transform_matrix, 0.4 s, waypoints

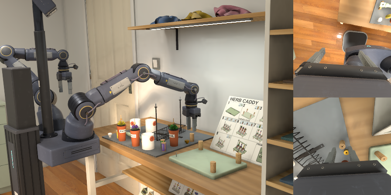R 626 -401 85, 0 0 -100, -22 -98 0, 40. L 222 269 288, 0 0 -100, 0 -100 0, 110. Base. Camera -698 -1543 564, 65 74 -17, 75 -66 -4
right matrix: 0.976 -0.219 -0.003 0.626 -0.219 -0.976 0.002 -0.401 -0.004 -0.001 -1.000 0.085; gripper: 0.040
left matrix: 1.000 0.000 -0.002 0.222 0.000 -1.000 0.001 0.269 -0.002 -0.001 -1.000 0.288; gripper: 0.110
base: 0.000 0.000 0.000

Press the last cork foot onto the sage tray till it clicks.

right matrix: 0.974 -0.228 0.001 0.626 -0.228 -0.974 0.002 -0.401 0.000 -0.002 -1.000 0.069
left matrix: 1.000 0.000 -0.001 0.222 0.000 -1.000 0.001 0.269 -0.001 -0.001 -1.000 0.288
base: 0.000 0.000 -0.001
